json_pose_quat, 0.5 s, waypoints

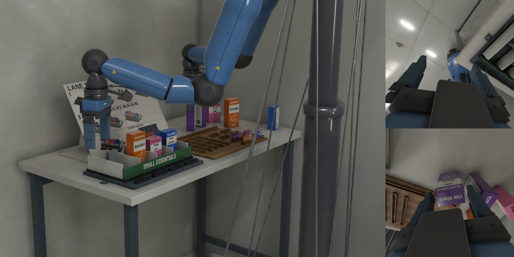R 451 -535 98, 0 0 -100, 17 -99 0, 70. L 495 328 175, 0 0 -100, 0 -100 0, 94. Base. Camera -195 1865 640, 25 -94 -25, -97 -26 0
{"right": {"position": [0.451, -0.535, 0.098], "rotation": [0.000, 0.996, 0.086, -0.001], "gripper": 0.070}, "left": {"position": [0.495, 0.328, 0.175], "rotation": [0.001, -1.000, 0.000, -0.001], "gripper": 0.094}, "base": [0.000, 0.000, 0.000]}

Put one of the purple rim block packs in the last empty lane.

{"right": {"position": [0.451, -0.535, 0.092], "rotation": [0.000, 0.996, 0.088, -0.001], "gripper": 0.046}}
